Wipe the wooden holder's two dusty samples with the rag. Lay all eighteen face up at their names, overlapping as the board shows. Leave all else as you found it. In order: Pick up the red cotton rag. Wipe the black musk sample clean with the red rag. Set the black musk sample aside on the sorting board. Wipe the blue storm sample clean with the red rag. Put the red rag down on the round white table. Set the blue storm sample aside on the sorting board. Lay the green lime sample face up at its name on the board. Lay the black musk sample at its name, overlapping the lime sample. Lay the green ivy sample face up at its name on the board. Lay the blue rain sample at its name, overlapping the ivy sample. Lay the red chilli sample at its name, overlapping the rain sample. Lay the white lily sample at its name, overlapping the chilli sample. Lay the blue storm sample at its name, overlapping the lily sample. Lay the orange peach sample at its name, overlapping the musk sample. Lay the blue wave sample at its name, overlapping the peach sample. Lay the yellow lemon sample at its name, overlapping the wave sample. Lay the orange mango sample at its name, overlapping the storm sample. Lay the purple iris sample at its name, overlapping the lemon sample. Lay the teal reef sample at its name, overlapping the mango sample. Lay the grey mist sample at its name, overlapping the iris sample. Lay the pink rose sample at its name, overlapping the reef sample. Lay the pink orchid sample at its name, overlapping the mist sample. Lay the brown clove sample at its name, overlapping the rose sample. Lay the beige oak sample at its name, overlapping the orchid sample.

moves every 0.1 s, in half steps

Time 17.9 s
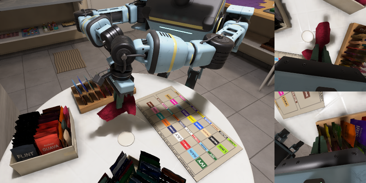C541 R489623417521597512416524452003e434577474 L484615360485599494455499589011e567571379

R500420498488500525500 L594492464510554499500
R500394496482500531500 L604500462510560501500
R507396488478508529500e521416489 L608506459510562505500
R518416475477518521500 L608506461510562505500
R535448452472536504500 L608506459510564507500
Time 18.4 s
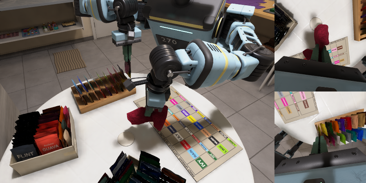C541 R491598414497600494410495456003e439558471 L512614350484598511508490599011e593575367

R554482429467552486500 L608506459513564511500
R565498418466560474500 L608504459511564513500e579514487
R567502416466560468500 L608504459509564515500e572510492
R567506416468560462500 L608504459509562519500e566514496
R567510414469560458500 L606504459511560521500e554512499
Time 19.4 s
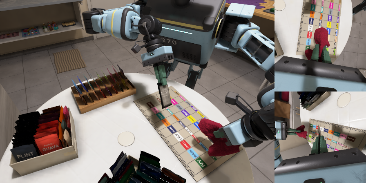C541 R527602370523573435434560544003e452573451 L566616330482587546592498540011e623581364

R565532420480542437500e542594465 L516500495500510504500
R554542435485532447500e543598475 Le502492498
R541558449487524459500e537596488
R524574470492514472500e526586500
R511590487495506488500e515576511
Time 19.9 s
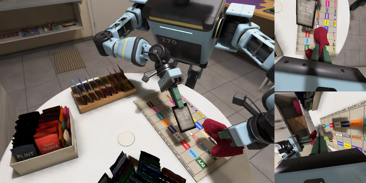C541 R540615354531551420480586547003e463597446 L568616329483587547593499536011e624580364

R502584496498502496500e509558513
R500564500
R498542502
R500520502
R500506500
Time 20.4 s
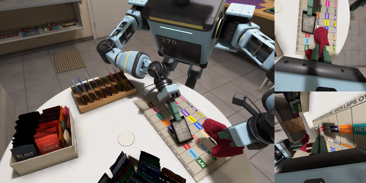C541 R540630354531550419482587547003e464607448 L568616329483587547593499536011e624580364

hold
hold
hold
hold
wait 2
Re496482496
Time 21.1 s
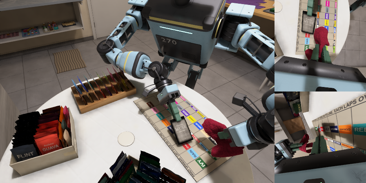C541 R541630354531550419482587547003e464607448 L568616329483587547593499536011e624580364

Re491460491
Re489448487
Re491446487
Re495446488
Re499452490
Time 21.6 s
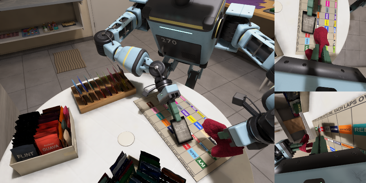C541 R541630354531550419482587546003e462594445 L568616329483587547593499536011e624580364

hold
R500500500
L500500498
hold
L500500500
hold
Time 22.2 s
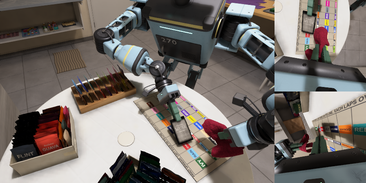C541 R541630354531550419482586547003e462591445 L568616329483587547593499536011e623580364

hold
R500504500 L490510503
R500508500e500518504 L476522507
R500514500e502530506 L459536513
R498518498e502532506 L445548515
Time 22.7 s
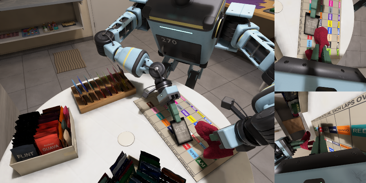C541 R541632354531550419481586547003e463595445 L563621331483587547593499536011e621582364

R498514498e502528506 L439558516498502500500
R500510500498500500500 L439556516
R500504500 L445546523
L452536531
L465520542
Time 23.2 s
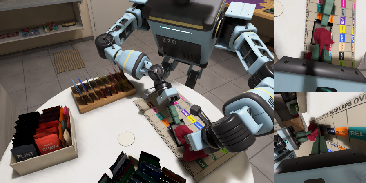C541 R540634354531550419482587546003e463599446 L546635338483587546594499535011e612589365

L475506550
L485506543
L490508531e512502499
L493510516
L496508508
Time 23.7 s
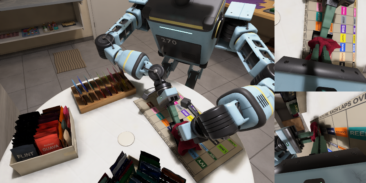C541 R540634354531550419482587546003e463599446 L543637346483587546594499535011e615591365

L498506504
hold
hold
L470496508
L449490513
L479494519
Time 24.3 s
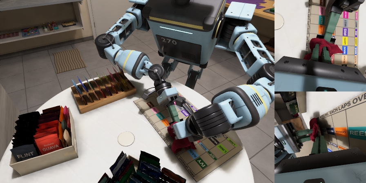C541 R540634354531550419482587546003e463599446 L537636347483587546594499535011e611591365

L529500522
L558502526
L556502525
L513504509
L465504492
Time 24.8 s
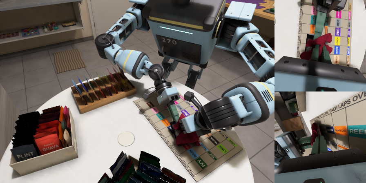C541 R541634355532550420481587546003e462599446 L546635351482587545593500536011e621592365

L441504484e432490498
L443504483
L486504497
L535506512
L561506516
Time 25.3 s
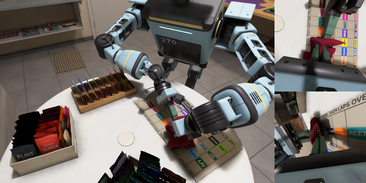C541 R540634354532550419482587546003e463599446 L540635349483587546593500536011e615591365

L557508515
L514510499
L469508482
L444510473
L448510475
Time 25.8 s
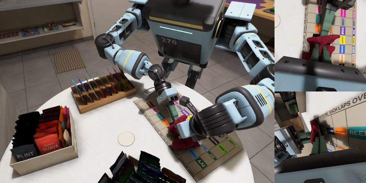C541 R540634354532550419482587546003e463599446 L540636347483587547594499535011e613592365

L491510491
L538510506e544502497
L563510514e572502500
L559510512
L516510497
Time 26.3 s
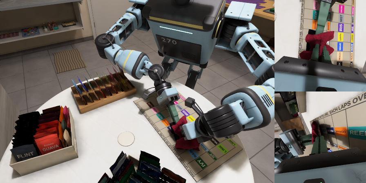C541 R540634354532550419481587546003e463599446 L547638347482587546593500536011e621592365

L469510480
L444510471
L448512473
L491512491
L538510506
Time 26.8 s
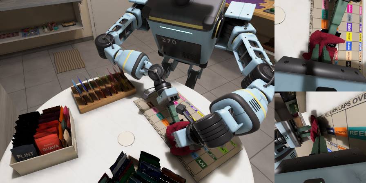C541 R540634354532550419482587546003e463599446 L539639342483587546594499535011e609592365

L563512512
L559512510
L516512497
L469512480e452494499
L444512471
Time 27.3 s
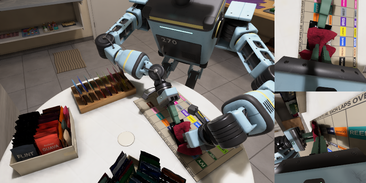C541 R540634354531550419481587546003e463599446 L546640341483587547594500535011e615593365

L448510475
L490510493
L535508512
L561508520
L557508521
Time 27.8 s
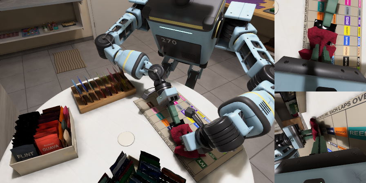C541 R540634354532550419481587546003e463599446 L547641340483587546593500535011e615593365

L512506505
L465506488
L441506480
L445506479
L487500481
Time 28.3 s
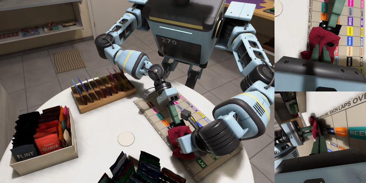C541 R540634354532550419482587546003e463599446 L542641338483587547594499535011e605592365

L533492482e524488497
L567474484
L583454487
L590442492
L590438498
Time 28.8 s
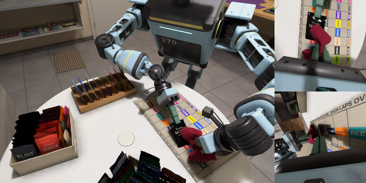C541 R540634354531550419482587546003e463599446 L557633334483587546594500535011e620588364

L590436498
L586438499e569472510
L572448500e553474509
L556460499e539478508
L532476500e520490505
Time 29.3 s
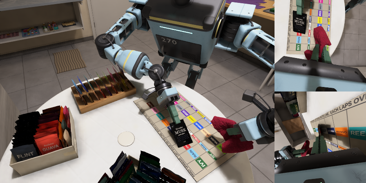C541 R540634354531550419482587546003e463599446 L579617334483587546594500535011e637582367

L512490499e506498502
hold
hold
L500500500
hold
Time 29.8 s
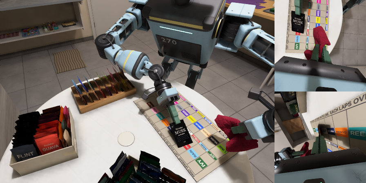C541 R540634354531550419482587546003e463599446 L580616334483587546594499535011e638582367

hold
hold
R500500500500500500525
hold
hold
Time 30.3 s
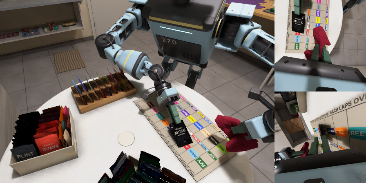C541 R540634354531550419482587546013e463599446 L580616334483587546594499535011e638582367

hold
R500500500500500500524
R500502500e500510502
R500504500e502518504
Re502520506
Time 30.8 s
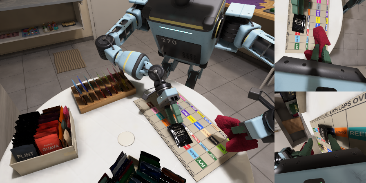C541 R540634354532550419481587546052e463601447 L580616334483587546594499535011e638582367

R498502502
R495504516
R490494527500500500494
R488470529
R490442527500500500494
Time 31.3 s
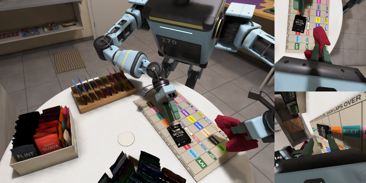C541 R538632359531550419482587546046e460602450 L580616334483587546594499535011e638582367

R491416519502498502494e476440499
R487406519505494510500e474412498
R468428538509482523494e461398514
R448458561514472537500e450394535
R431482580519462545494e445398553
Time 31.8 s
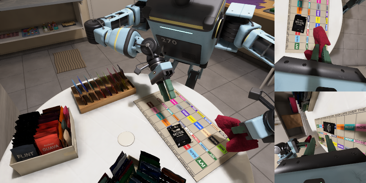C541 R533614366532557425466581548034e450580453 L581616334483587546594499535011e638582367

R423496591521452549500e450410563
R420500595523448547494e452426571
R418500597523444543500e456446571
R420500597522440539497
R420502597524438535500
